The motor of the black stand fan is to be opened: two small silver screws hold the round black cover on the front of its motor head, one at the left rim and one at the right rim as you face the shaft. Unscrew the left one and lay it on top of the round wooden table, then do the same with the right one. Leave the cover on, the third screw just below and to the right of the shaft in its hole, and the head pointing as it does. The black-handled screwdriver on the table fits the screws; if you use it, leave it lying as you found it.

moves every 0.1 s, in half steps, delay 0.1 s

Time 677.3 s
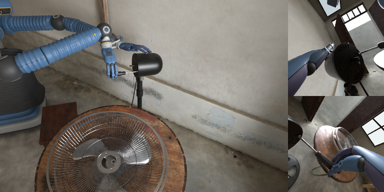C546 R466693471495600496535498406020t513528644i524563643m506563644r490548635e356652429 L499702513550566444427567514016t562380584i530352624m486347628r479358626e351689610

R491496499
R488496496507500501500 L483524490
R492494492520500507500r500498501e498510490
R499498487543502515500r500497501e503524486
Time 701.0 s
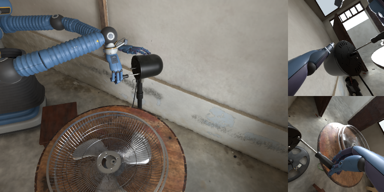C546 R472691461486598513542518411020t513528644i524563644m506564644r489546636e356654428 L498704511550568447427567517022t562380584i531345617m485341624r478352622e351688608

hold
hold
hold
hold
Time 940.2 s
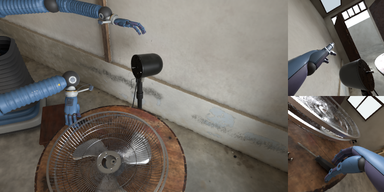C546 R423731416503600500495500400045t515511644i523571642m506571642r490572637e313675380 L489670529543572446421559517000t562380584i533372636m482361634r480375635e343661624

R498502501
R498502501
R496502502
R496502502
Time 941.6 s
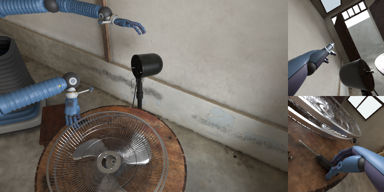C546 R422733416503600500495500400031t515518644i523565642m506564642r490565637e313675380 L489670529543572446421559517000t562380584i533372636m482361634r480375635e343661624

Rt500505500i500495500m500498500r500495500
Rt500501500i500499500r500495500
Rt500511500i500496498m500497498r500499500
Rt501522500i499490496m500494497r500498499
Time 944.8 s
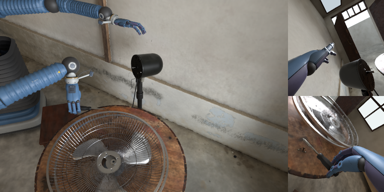C546 R425713426490599503518505402022t515523645i523561642m506560642r489560637e318671383 L490671529543572446421559517000t562380584i533372636m482361634r480375635e343661624

R545412546502468516500
R546412548502466514500e558464547
R546414548502466514500e555454549
R548420543501466513500e554460551
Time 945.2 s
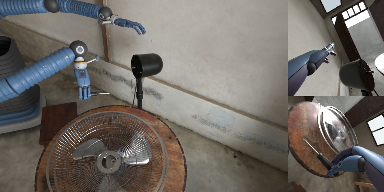C546 R434696436477597501540511409022t515523645i522561642m506560642r489560637e331665392 L490670529543572446421559517000t562380584i533372636m482361634r480375635e343661624

R549436534498466512500e551472550
R550452523498466512500
R553464513498466512500
R553470508498466510500
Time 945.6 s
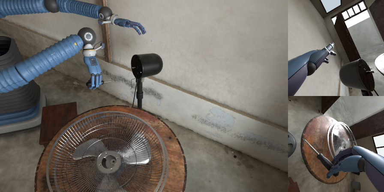C546 R445684442468595494560516422022t515523645i522561642m506560642r489560637e341657402 L490671529543572446421559517000t562380584i533372636m482361634r480375635e343661624

R551470509495464509500
R551470509493464509500
R551470509492464508500e533478549
R552470511492466506500
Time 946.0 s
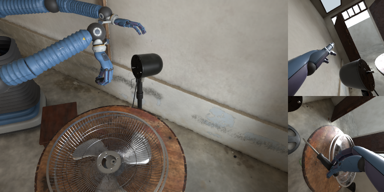C546 R457678443463591482577519439022t515523645i522561642m506560642r489560637e348654411 L490670529543572446421559517000t562380584i533372636m482361634r480375635e343661624

R551470509492466506500
R552470511490464506500
R549472510488464507500
R549472510487466505500
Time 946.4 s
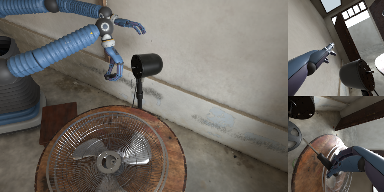C546 R468673444465588467589521460022t515523645i522561642m506560642r489560637e354649421 L490671529543572446421559517000t562380584i533372636m482361634r480375635e343661624

R549472510486466503500
R548470512484466504500
R548470511484466504500
R548470511484468502500e527488554
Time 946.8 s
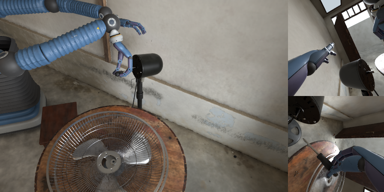C546 R480667445471582450596522481022t515523645i522561642m506560642r489560637e360646430 L490670529543572446421559517000t562380584i533372636m482361634r480375635e343661624

R548472511481468501500e527488554
R548470511479468502500e522494554
R548472512478470500500e525496557
R554482517480472499500
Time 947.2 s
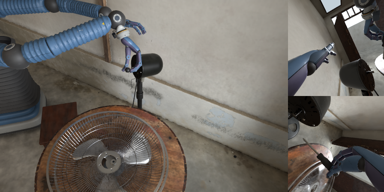C546 R492662445483573434597523500022t515523645i522561642m506560642r489560637e364642440 L490670529543572446421559517000t562380584i533372636m482361634r480375635e343661624

R562494524481474501500
R566506533485480500500
R564514539488486498500
R548516532493490499500
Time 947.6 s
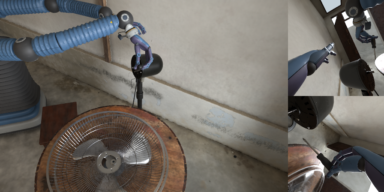C546 R506662450494564424596525513022t515523645i522561642m506560642r489560637e369642454 L490671529543572446421559517000t562380584i533372636m482361634r480375635e343661624

R531510524495494498500
R513502510
R500498506497498499500
L492494501
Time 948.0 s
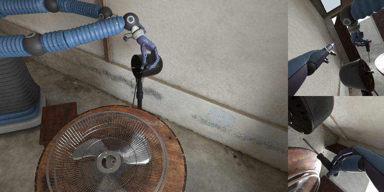C546 R513664454497562421595525516022t515523645i522561642m506560642r489560637e374644468 L490670529543572446421559517000t562380584i533372636m482361634r480375635e343661624

hold
L494496500
hold
L494496500
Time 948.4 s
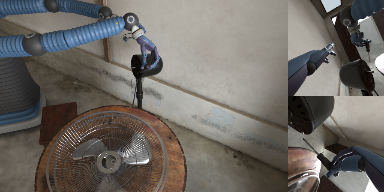C546 R513664454497561421595525516022t515523645i522561642m506560642r489560637e374644468 L490670529543572446421559517000t562380584i533372636m482361634r480375635e343661624

hold
R493494503
hold
R494494502
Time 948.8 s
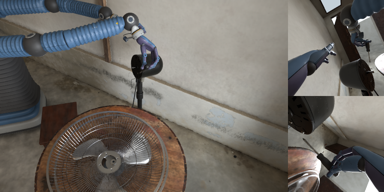C546 R513664454497561421595525516022t515523645i522561642m506560642r489560637e374644468 L490670529543572446421559517000t562380584i533372636m482361634r480375635e343661624

R494494502502500499500t499527498i499487496r501495498
R493496505501502497500
R493496505500504496500
R494496507500504496500
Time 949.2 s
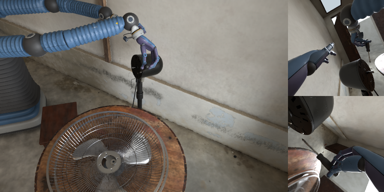C546 R513665454497562422596524515022t514523645i523561642m506560642r490560637e374644468 L490670529543572446421559517000t562380584i533372636m482361634r480375635e343661624

R494496507502504495500
R493496505503504497500
R493496505503504497500
R492496508500504496500
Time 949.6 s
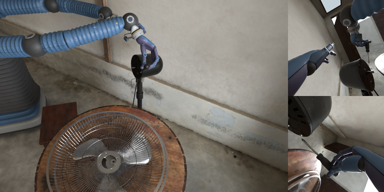C546 R513665455496563423597521513022t514523645i523561642m506560642r490560637e374645467 L490670529543572446421559517000t562380584i533372636m482361634r480375635e343661624

R493496505500502496500
R494496502
hold
hold
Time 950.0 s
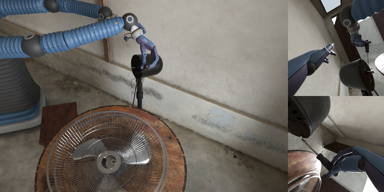C546 R513665456497564423598519512022t514523645i523561642m506560642r490560637e373645466 L490670529543572446421559517000t562380584i533372636m482361634r480375635e343661624

hold
hold
R494494502t501527498m499492497r500495498
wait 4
R492494501
hold
hold
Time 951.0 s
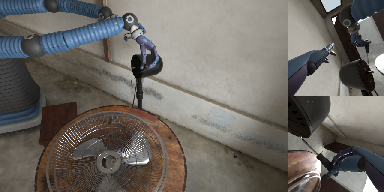C546 R512665456497564423598519512022t514523645i523561642m505560642r490560637e373645465 L490671529543572446421559517000t562380584i533372636m482361634r480375635e343661624

hold
Rt502529498i498486495
hold
hold
hold
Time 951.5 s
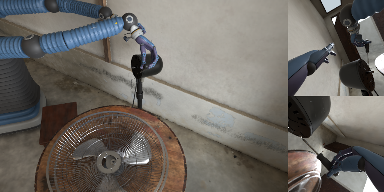C546 R512665456497564423598519512022t515524645i523561642m505560642r490560637e373645465 L490671529543572446421559517000t562380584i533372636m482361634r480375635e343661624

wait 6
Rt501530497i498485495
hold
hold
hold
hold
hold
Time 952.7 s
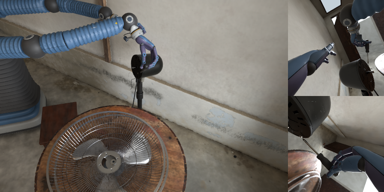C546 R512665456497564423598519512022t515524645i523561642m505560642r490560637e373645465 L490670529543572446421559517000t562380584i533372636m482361634r480375635e343661624

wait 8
Rt500529497
hold
hold
R497494503
hold
